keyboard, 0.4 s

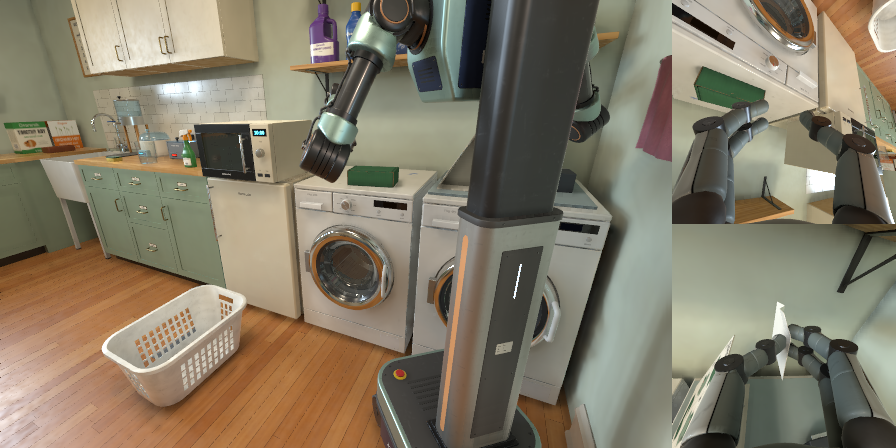R 742 -59 1407, 60 20 78, 80 -24 -55, 0, tips 0 -5 144, 12 11 146, -12 5 147. L 7 141 1155, -6 74 67, -98 7 -16, 34, tips 0 26 145, 12 -25 146, -12 -25 147. Base. Camera 1195, -1 35 94, 100 3 0

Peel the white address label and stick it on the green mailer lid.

R> a8 r18 s7 i2 q1 l6 index 0 1 0 middle 0 1 0
